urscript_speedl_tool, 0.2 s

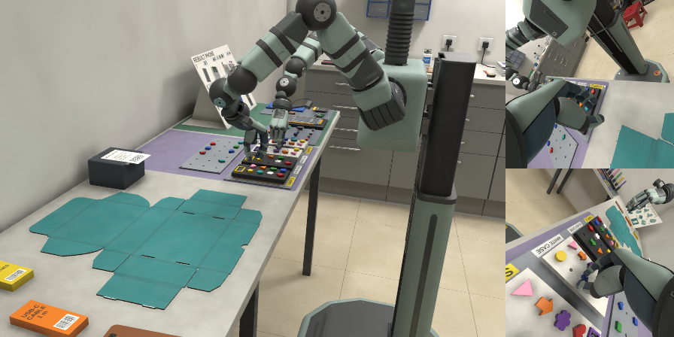R 110 525 1579, 0 100 0, -28 0 -96, 5, tips 13 27 104, 13 52 105, 6 37 56, -9 35 50. L 22 441 1235, 1 100 0, -73 0 -68, 21, tips 12 -23 105, 20 -56 105, 5 -56 106, -8 -34 55. Base. Camera 557, 1 36 93, 100 -4 0

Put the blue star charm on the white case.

speedl(in_tool([0.000, 0.001, 0.005, 0.00, 0.00, 0.00]), a=5) # right
rq_move(250) # right
set_thumb([-0.004, -0.018, 0.003]) # right
set_index([-0.003, 0.013, 0.004]) # right
set_middle([0.000, 0.000, 0.000]) # right
set_ring([0.000, 0.000, 0.000]) # right
speedl(in_tool([0.000, 0.000, 0.000, 0.00, 0.00, 0.00]), a=5) # left
rq_move(188) # left
set_thumb([0.000, 0.000, 0.000]) # left
set_index([0.000, 0.000, 0.000]) # left
set_middle([0.000, 0.000, 0.000]) # left
set_ring([0.000, 0.000, 0.000]) # left
set_base([0.000, 0.000, 0.00])
